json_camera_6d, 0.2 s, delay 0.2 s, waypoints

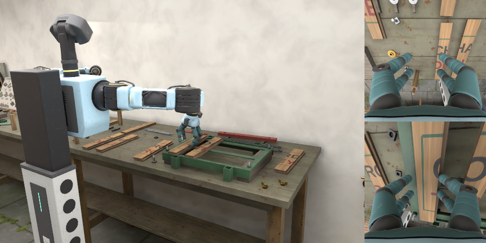R 29 90 1456, -12 93 35, 83 28 -48, 50, tips 18 -33 131, 19 33 131, -19 33 131, -19 -33 131. L -481 -71 1770, 4 97 25, 83 11 -54, 51, tips 19 33 131, 19 -34 131, -19 -34 131, -19 34 131. Base. Camera 1357, -4 -97 -25
{"right": {"position": [0.029, 0.090, 1.456], "rotation": [0.545, -0.234, 0.805, 0.830, 0.285, -0.480], "gripper": 0.050, "thumb": [0.018, -0.033, 0.131], "index": [0.019, 0.033, 0.131], "middle": [-0.019, 0.033, 0.131], "ring": [-0.019, -0.033, 0.131]}, "left": {"position": [-0.481, -0.071, 1.770], "rotation": [0.555, -0.229, 0.800, 0.831, 0.112, -0.545], "gripper": 0.051, "thumb": [0.019, 0.033, 0.131], "index": [0.019, -0.034, 0.131], "middle": [-0.019, -0.034, 0.131], "ring": [-0.019, 0.034, 0.131]}, "base": [0.000, 0.000, 0.000]}

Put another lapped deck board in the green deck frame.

{"right": {"position": [0.026, 0.088, 1.457], "rotation": [0.545, -0.234, 0.805, 0.830, 0.286, -0.479], "gripper": 0.049, "thumb": [0.018, -0.033, 0.130], "index": [0.019, 0.033, 0.131], "middle": [-0.019, 0.033, 0.131], "ring": [-0.019, -0.033, 0.131]}, "left": {"position": [-0.481, -0.071, 1.770], "rotation": [0.555, -0.230, 0.800, 0.831, 0.111, -0.545], "gripper": 0.051, "thumb": [0.019, 0.034, 0.131], "index": [0.019, -0.034, 0.131], "middle": [-0.019, -0.034, 0.131], "ring": [-0.019, 0.034, 0.131]}, "base": [0.000, 0.000, 0.000]}
